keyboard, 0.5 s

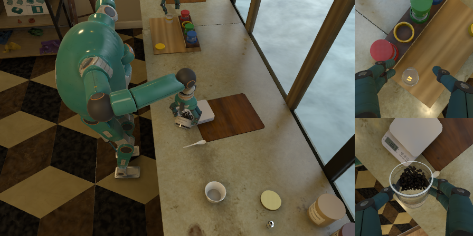R 46 852 689, 3 100 6, 92 -1 -40, 62, tips 0 -43 145, 12 37 146, -12 36 146. L -26 870 1603, 25 93 -25, -73 1 -69, 78, tips 0 48 145, 12 -47 147, -12 -47 146. Base. Camera 983, 1 78 63, 100 -1 0

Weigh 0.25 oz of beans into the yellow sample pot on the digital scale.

R> x15 L> a18 f26 w29 k2 l2
